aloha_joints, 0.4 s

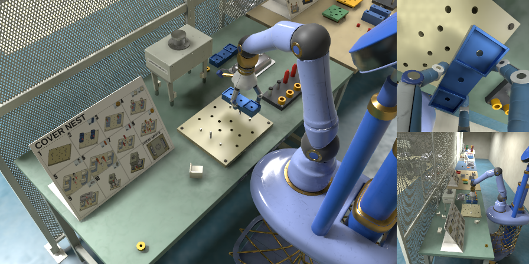R joints -7 14 -28 121 10 48 67, 410 -115 99, 0 2 -100, -9 -100 -2, 75, tips 0 -35 149, 42 28 148, -42 28 148. Torso joints 522. Base. Camera -103 808 1146, 40 -51 -76, -79 -62 0
[-0.117, 0.241, -0.495, 2.104, 0.173, 0.836, 1.178, 0.53, 0.000, -0.035, 0.149, 0.042, 0.028, 0.148, -0.042, 0.028, 0.148, 0.522, 0.000, 0.000, 0.000]

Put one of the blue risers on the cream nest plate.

[-0.094, 0.275, -0.496, 2.111, 0.195, 0.803, 1.161, 0.42, 0.000, -0.019, 0.145, 0.045, 0.020, 0.148, -0.046, 0.020, 0.147, 0.522, 0.000, 0.000, 0.000]
